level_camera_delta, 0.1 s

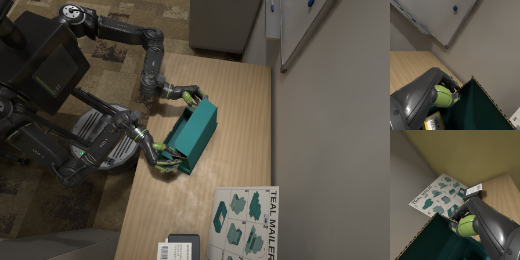R -31 710 180, 95 31 -9, -9 0 -100, 3, tips 17 41 124, 22 55 126, 4 63 124, -12 61 121, -27 57 109. L 63 714 375, 65 32 -69, -72 -2 -69, 3, tips 17 -41 124, 22 -58 127, 4 -60 124, -12 -61 121, -28 -55 109. Base. Camera 1689, 4 93 37, 100 -4 0

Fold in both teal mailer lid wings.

R504501508500503500497t500506498i498489495m500501500r500501501l500501500 L498501498504505503497t495495498i499512496m500499501r500501500 B500500500
